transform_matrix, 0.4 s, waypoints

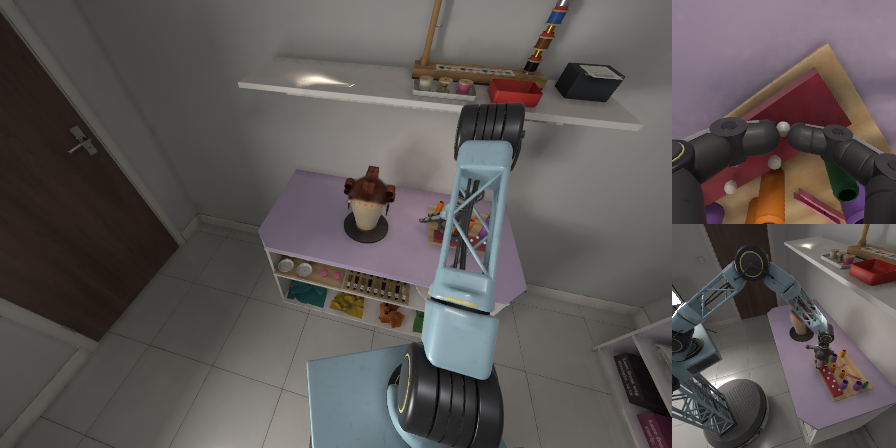R 662 -419 50, 0 0 -100, 89 46 0, 5, tips 0 -16 158, 30 123 158, 0 13 160, -30 121 160. Base. Camera 18 191 938, 66 -10 -74, -15 -99 0
matrix: -0.462 0.887 0.000 0.662 0.887 0.462 -0.003 -0.419 -0.003 -0.001 -1.000 0.050; gripper: 0.005; thumb: 0.000 -0.016 0.158; index: 0.030 0.123 0.158; middle: 0.000 0.013 0.160; ring: -0.030 0.121 0.160
base: 0.000 0.000 0.000

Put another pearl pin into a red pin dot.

gripper: 0.000; thumb: 0.000 -0.013 0.156; index: 0.030 0.122 0.159; middle: 0.000 0.007 0.157; ring: -0.030 0.122 0.160
